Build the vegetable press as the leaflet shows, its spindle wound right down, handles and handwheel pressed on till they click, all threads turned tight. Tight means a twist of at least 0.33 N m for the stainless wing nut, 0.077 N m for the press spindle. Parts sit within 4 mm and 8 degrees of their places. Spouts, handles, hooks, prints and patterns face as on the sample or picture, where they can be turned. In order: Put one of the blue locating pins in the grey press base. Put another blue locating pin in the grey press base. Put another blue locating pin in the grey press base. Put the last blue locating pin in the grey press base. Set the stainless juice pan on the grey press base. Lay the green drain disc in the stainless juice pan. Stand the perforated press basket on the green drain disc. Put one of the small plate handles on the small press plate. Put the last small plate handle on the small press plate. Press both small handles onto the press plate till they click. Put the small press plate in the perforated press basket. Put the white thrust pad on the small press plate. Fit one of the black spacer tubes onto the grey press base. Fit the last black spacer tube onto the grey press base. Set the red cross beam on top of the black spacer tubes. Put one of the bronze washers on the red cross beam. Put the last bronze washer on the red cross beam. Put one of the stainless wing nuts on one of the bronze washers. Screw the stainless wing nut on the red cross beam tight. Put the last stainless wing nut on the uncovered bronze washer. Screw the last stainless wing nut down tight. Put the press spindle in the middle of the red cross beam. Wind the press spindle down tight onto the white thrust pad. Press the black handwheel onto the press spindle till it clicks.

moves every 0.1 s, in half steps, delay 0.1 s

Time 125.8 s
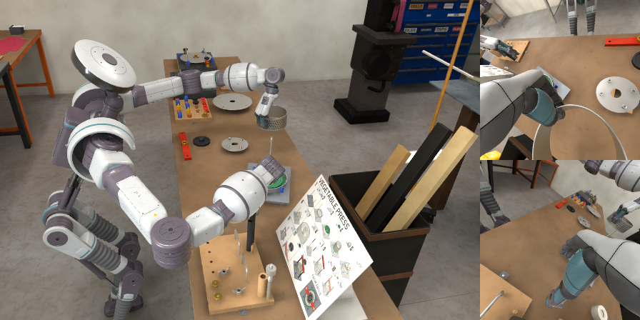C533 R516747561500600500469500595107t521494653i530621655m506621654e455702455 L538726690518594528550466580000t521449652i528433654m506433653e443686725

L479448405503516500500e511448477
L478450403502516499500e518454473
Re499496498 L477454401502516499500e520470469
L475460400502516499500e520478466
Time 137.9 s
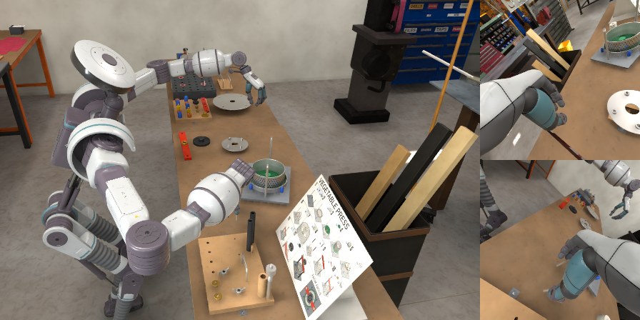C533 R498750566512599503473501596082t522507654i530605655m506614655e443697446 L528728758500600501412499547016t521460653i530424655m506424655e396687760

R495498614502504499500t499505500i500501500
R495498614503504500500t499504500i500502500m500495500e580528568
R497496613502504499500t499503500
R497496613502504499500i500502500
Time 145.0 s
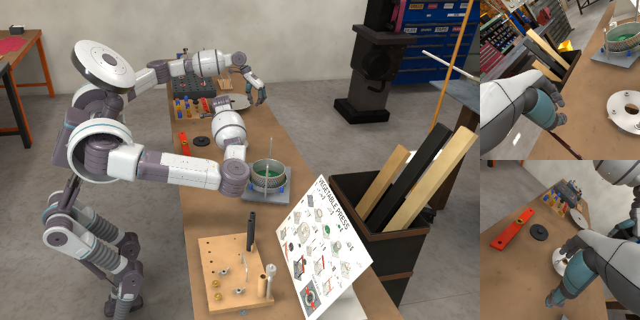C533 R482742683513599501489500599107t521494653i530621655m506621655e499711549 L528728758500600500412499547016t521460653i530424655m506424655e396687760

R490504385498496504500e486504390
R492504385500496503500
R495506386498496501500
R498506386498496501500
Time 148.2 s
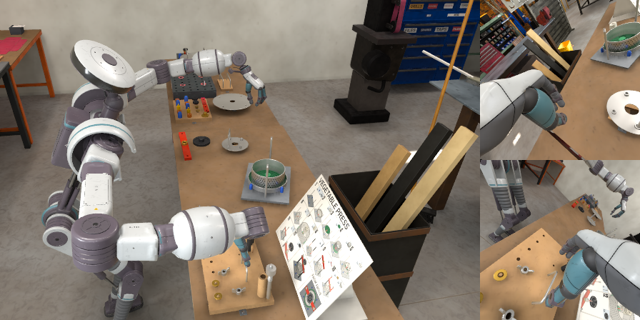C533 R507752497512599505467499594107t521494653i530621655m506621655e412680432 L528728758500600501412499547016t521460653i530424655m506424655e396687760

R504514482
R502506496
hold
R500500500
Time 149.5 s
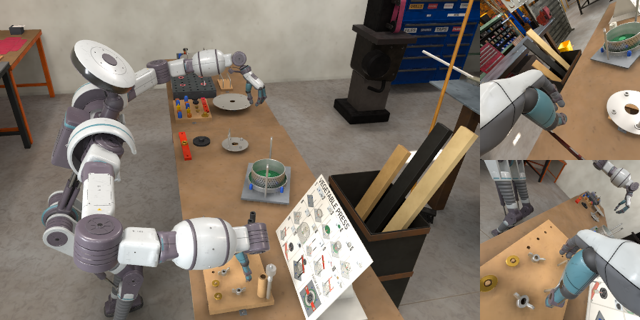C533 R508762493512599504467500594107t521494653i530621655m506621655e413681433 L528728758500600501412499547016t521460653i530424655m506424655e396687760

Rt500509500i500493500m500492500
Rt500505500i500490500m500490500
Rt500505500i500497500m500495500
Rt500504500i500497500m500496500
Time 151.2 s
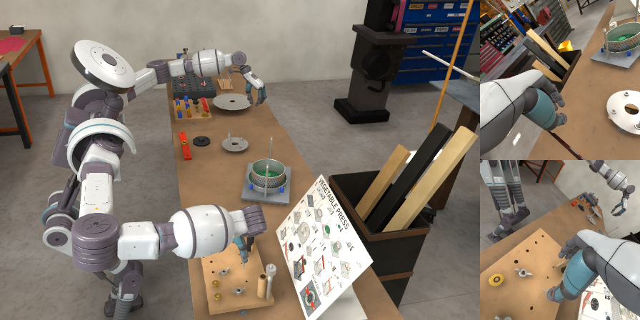C533 R505752505512599504469500595085t522505653i530608655m506613655e412680432 L528728758500600501412499547016t521460653i530424655m506424655e396687760

R474494609t499506501i500499500m500494500
R474496609502504499500t499508501i500497500
R477498609502504499500
R480498610503504500500t500511500i500496500m500493500
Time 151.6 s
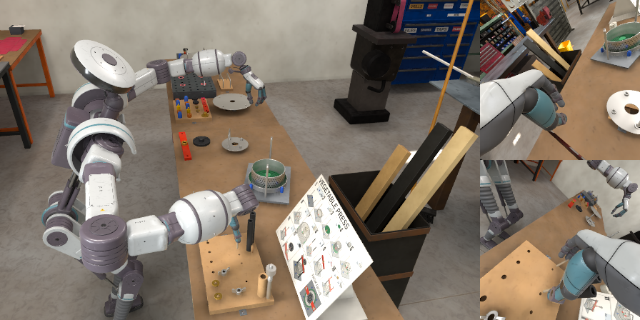C533 R499751527512599502471501596085t521505654i530608655m506613655e417682434 L528728758500600501412499547016t521460653i530424655m506424655e396687760

R483498610t500511500i500497500m500492500
R487498612502504499500t499511500i500497500m500491499
R489498613t499508500i500499500m500493499e568540527
R491496612502504499500t499505500i500502500e574538536
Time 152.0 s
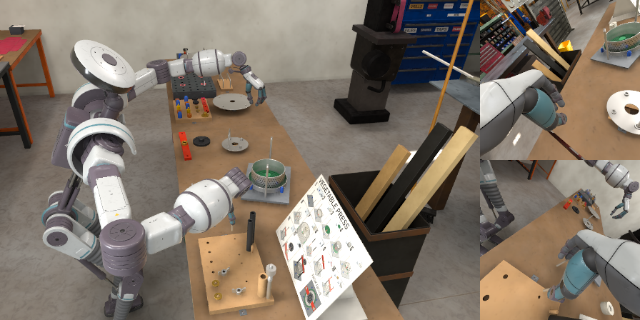C533 R494750550512599502474501597081t522507654i530604655m505614655e429690438 L528728758500600501412499547016t521460653i530424655m506424655e396687760

R495496611t499503500i500504500m501494500e579538542
R495500611503504500500t499502500i500505500e583542551
R498498612m501495500e586538559
R498498612502504499500t499505500i500501500m500494500e586540566
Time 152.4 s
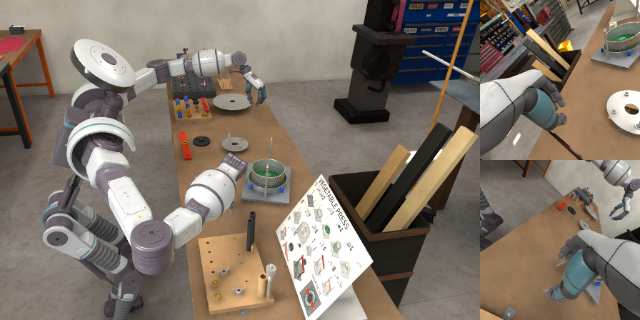C533 R492749574512599502477500597084t522506654i530607655m506613655e446699448 L528728758500600501412500547016t521460653i530424655m506424655e396687760

R503496611502504499500t499509500i500497500m500493500e586536574
R503498611t499512500i500495500m500492499e584530578
R505498611502504499500
R508496612t499509500i500499500m500493499
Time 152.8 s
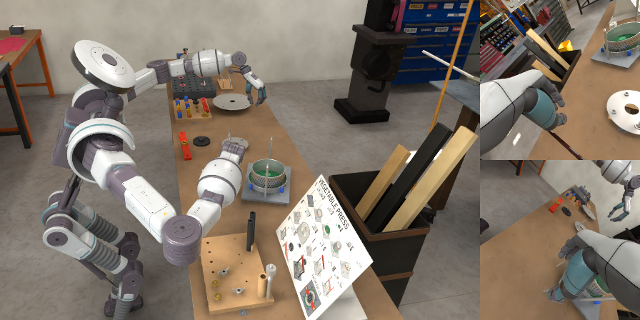C533 R492749597512599502479500598083t521506653i530606655m506613655e464706463 L528728758499600501412499547016t521460653i530424655m506424655e396687760

R508498612502504499500t499506500i500502500m500494500
R510498611502504499500t499504500i500504500
R511498610502504499500t499502500m501495500e562518601
R513498611502504499500i500503500e557510602
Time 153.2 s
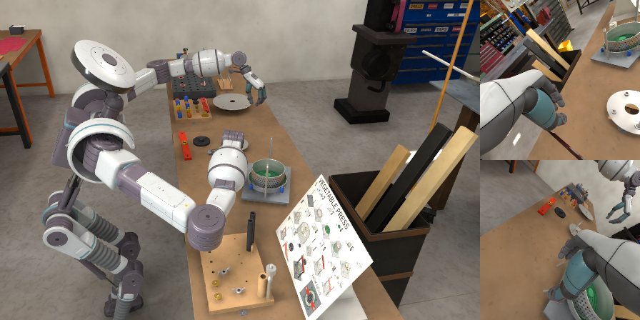C533 R493748620512599502482500598083t521506653i530606655m506614655e480712484 L528728758500600501412499547016t521460653i530424655m506424655e396687760

R514498610502504499500e552508605
R516498609502504499500t500505500i500500499m500494500e545508605
R516500609t500508501i500497500m500493500e539508607
R517498611502504499500t500509500e535504608
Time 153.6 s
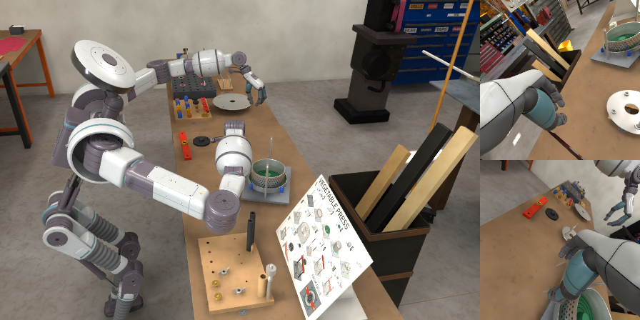C533 R496748644512599502485500599085t521505653i530608655m506613655e491714506 L528728758500600501412499547016t521460653i530424655m506424655e396687760

R517500611t500508500i500499500m500494499e530502608
R519498609500504497500t500506500
R519498609500504497500t499504500i500502500m500495500
R519498609502504499500t499503500i500502500m500495500
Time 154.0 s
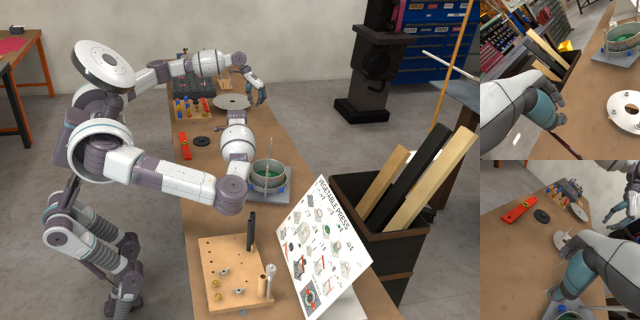C533 R499748667512599501487500599083t522506653i530606655m506613655e497714530 L528728758500600501412499547016t521460653i530424655m506424655e396687760

R519500609502504499500t499502500i500503500e508494605
R519502609502504499500e504492605
R519502609502504499500m500496500e498492604
R519506609502504499500m500496500e494494605
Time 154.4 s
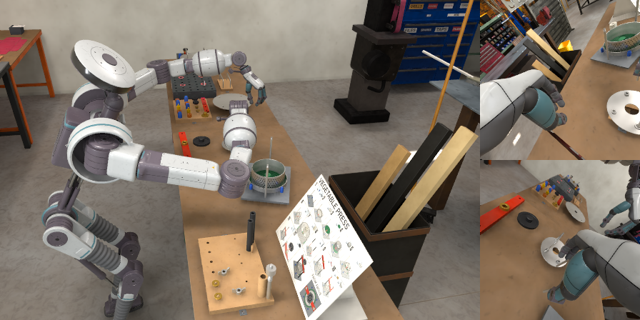C533 R502747690512599501490500599086t521505653i530609655m506613655e499713553 L528728758500600501412499547016t521460653i530424655m506424655e396687760

R517506608503504498500t500505500i500499500m500495500e488494604
R516514599502504499500t500506500e484498595
R515516583
R511522551500502497500t500505500
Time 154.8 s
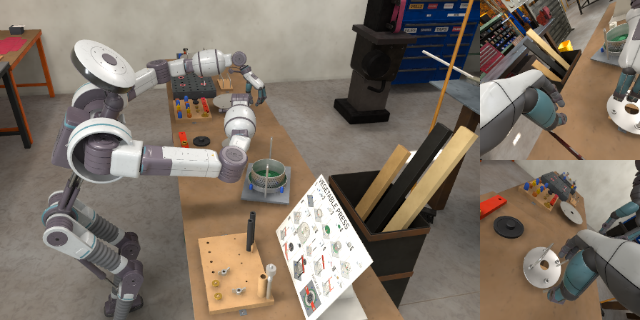C533 R505748713512599501493500600085t521505653i530609655m506613655e496711575 L528728758500600501412499547016t521460653i530424655m506424655e396687760

R509522523t499503500
R505518504i500501500m500496499
Rt499502501
hold
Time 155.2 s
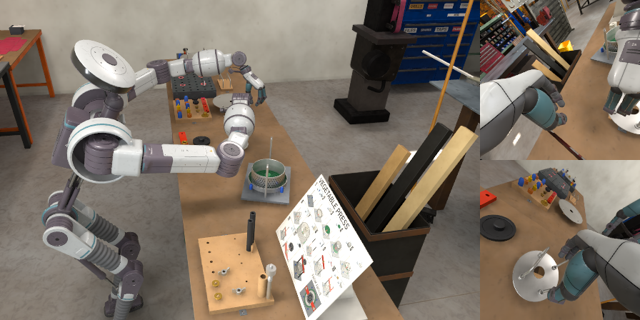C533 R506752720513599500494500600085t521505653i530608655m506613655e494712583 L528728758500600501412499547016t521460653i530424655m506424655e396687760

R502500499502500499500t500503500i500501500
Rt500507500i500499500m501496500
Rt500510500i500496500m501495500
R500500500t500513500i500494500m500493500
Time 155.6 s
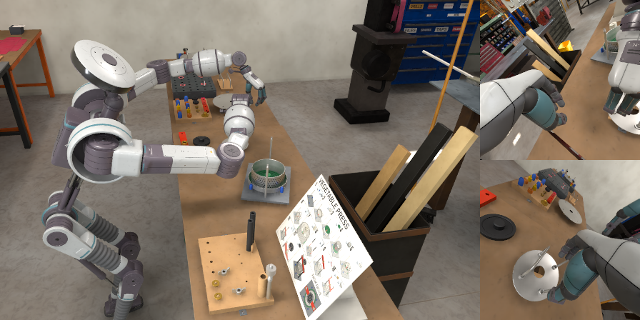C533 R506753720513599501494500600086t521504653i530609655m506612654e494713582 L528728758500600501412499547016t521460653i530424655m506424655e396687760

R500504503501500502500t500510500i500497500m500494500
R501508504t500506500i500501500m500494500
R500508503t499503500i500503500m500495500
R500506500t499502500i500503500
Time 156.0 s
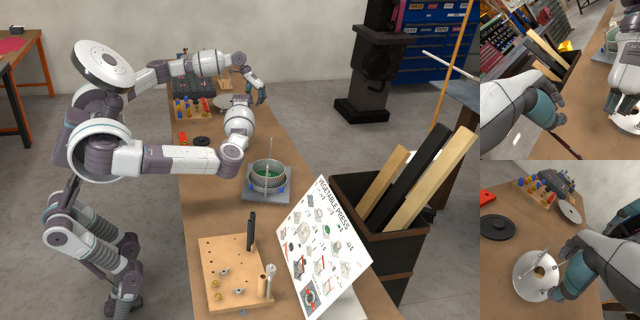C533 R506754721512599502494499600082t522507653i530605655m506613655e493714582 L528728758500600501412499547016t521460653i530424655m506424655e396687760

R500508500i500503500
R502514499t499502500
R500516500i500502500m501496500
R500516500
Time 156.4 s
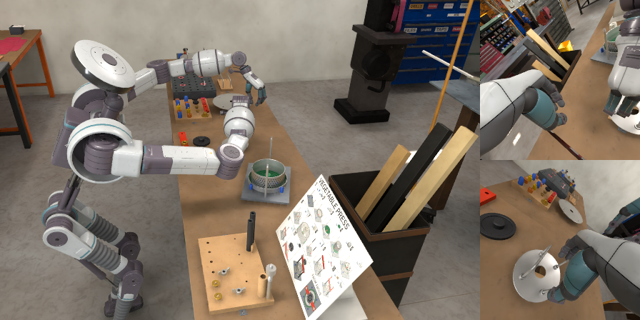C533 R506755721512599502494499600086t521505653i530609655m505612655e493715582 L528728758500600501412499547016t521460653i530424655m506424655e396687760

R500508500
R500504500t500504501m500496500
Rt500505501i500499500
Rt500506501
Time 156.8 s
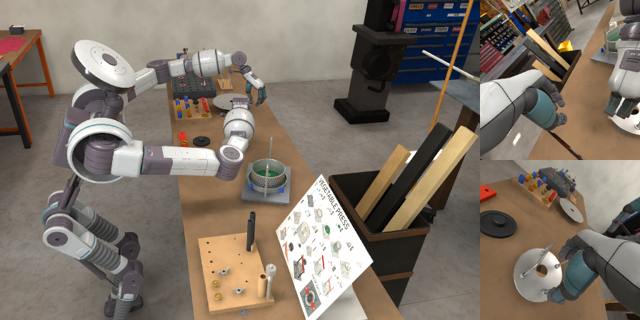C533 R506757721512599502494499600087t521504653i530610655m506612655e493716582 L528728758500600501412499547016t521460653i530424655m506424655e396687760

Ri500498500
Rt500501500i500499500m500499500
R500504500t500499500i500501500m500501500
Ri500502500
Rt500499500i500503500m500501500
Rt500498500i500503500m500501500
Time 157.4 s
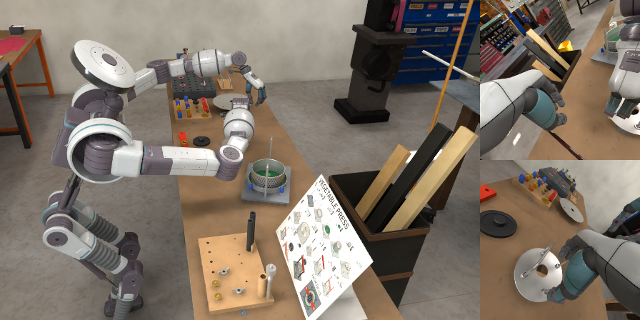C533 R506758721512599502494499600088t521503653i530610655m506613655e493716582 L528728758500600501412499547016t521460653i530424655m506424655e396687760

Rt500496500i500504500m500503500
Rt500493500i500508500m500506500
hold
Ri500505500
R500498500
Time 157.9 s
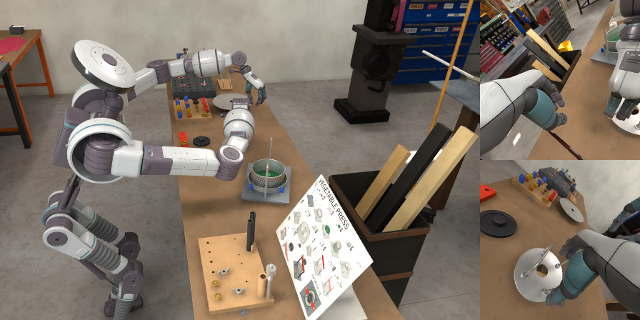C533 R506758721512599502494499600102t521496653i530618655m506619655e493716582 L528728758500600501412499547016t521460653i530424655m506424655e396687760

R500486500
R500470500
R501446502e507468503
R500430500e508458504
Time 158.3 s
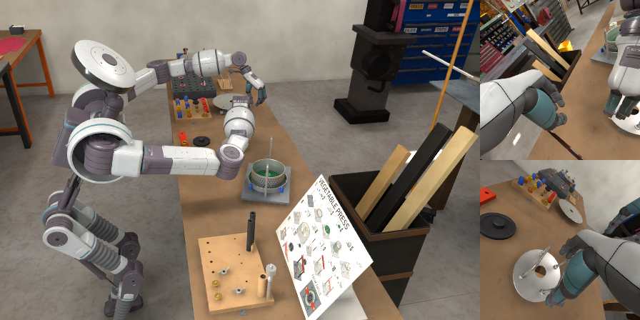C533 R506754721512599502494499600104t521496653i530619655m506619655e493715582 L528728758500600501412499547016t521460653i530424655m506424655e396687760

R500420500e508454504
R500426500e505460504
R501442502e503470505
R500460500e502478503
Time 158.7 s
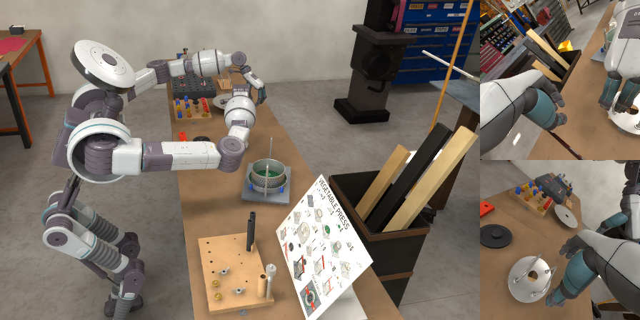C533 R506738721513599502494499600104t521496653i530619655m506619655e495706583 L528728758500600501412499547016t521460653i530424655m506424655e396687760

R500482500
hold
hold
hold
B499502500
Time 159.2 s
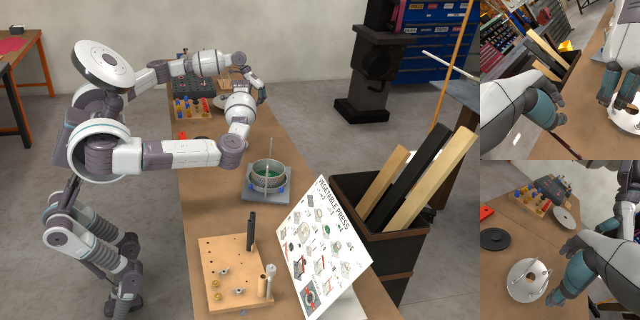C533 R506735721512599502494499600104t521496653i530619655m506619655e495703584 L528728758500600501412499547016t521460653i530424655m506424655e396687760

B498507500
B497512500
B496516501
B495521501
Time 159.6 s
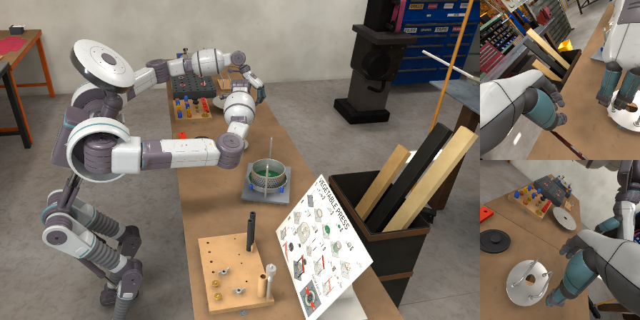C533 R505735723512599502494499600104t521496653i530619655m506619655e494703586 L526728760500600501412499547016t521460653i530424655m506424655e395687762

B494525501
B493529500
B491531501
B491534501
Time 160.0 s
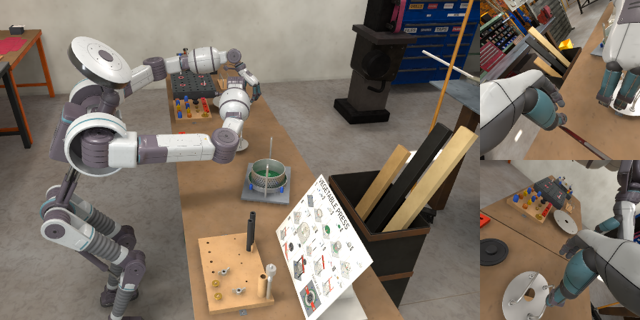C533 R498735733512599502493499600104t521496653i530619655m506619655e488703595 L520728770500600501412499547016t521460653i530424655m506424655e389687771

B490536501
B490538501
B490539501
B490539501
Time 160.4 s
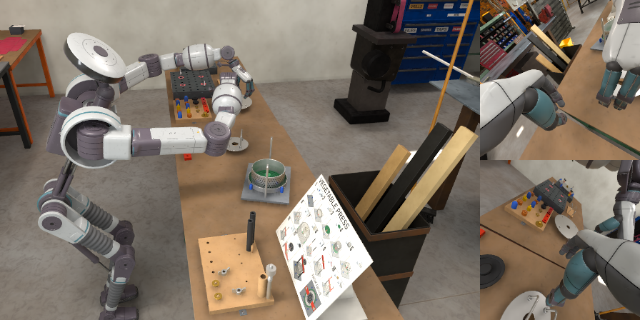C533 R489735747512599502493499600104t521496653i530619655m506619655e480703608 L511728785500600501411499546016t521460653i530424655m506424655e380687784

B490538501
B490537501
B491536501
B491534501
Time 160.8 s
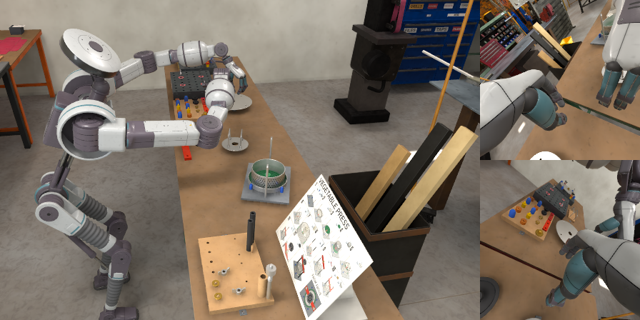C533 R480735762512599502493499600104t521496653i530619655m506619655e471703623 L501728799500600501411499546016t521460653i530424655m506424655e371687798

B492531501
B493528501
B494524501
B495520501
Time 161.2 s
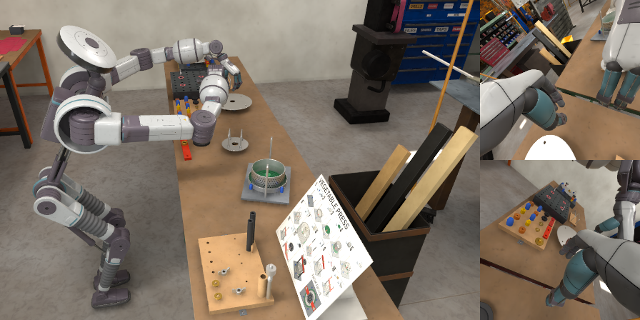C533 R472735774513599502493499600104t521496653i530619655m506619655e464703635 L494728811500600500411500546016t521460653i530424655m506424655e363687810

B496516501
B497511500
B498506500
hold
